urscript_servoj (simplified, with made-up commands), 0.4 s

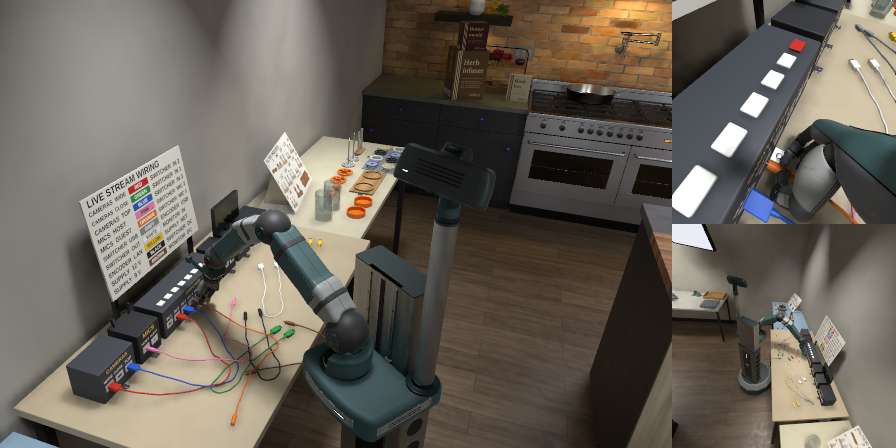R joints 79 49 85 26 79, 223 -627 889, 61 -4 -79, -70 -50 -51, 1, tips 16 34 107, 19 56 108, 7 45 63. Torso joints 647. Base. Camera 751 862 2043, -53 -70 -48, -81 58 3
servoj([1.3716, 0.8507, 1.4913, 0.4517, 1.3783])
rq_move(252)
set_thumb([0.016, 0.034, 0.107])
set_index([0.019, 0.056, 0.108])
set_middle([0.007, 0.045, 0.063])
set_torso([0.647])
set_base([0.000, 0.000, 0.0000])

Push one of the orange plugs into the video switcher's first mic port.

servoj([1.3646, 0.8819, 1.4301, 0.4785, 1.3820])
rq_move(255)
set_thumb([0.020, 0.050, 0.097])
set_index([0.021, 0.042, 0.099])
